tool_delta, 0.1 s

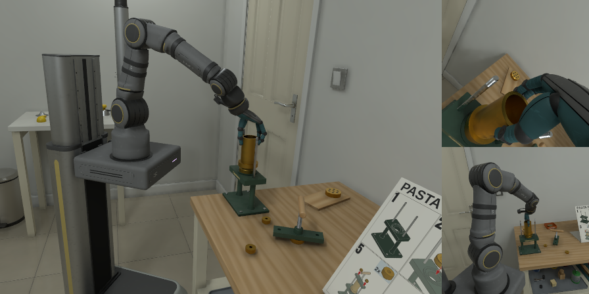R 108 279 967, 0 100 0, 95 0 32, 44, tips 12 10 105, 21 67 106, 6 67 105. Base. Camera 503, 1 30 95, 100 -5 0

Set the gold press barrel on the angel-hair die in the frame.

R500500506500500500485t502529493i498485498m499486496 B500500500
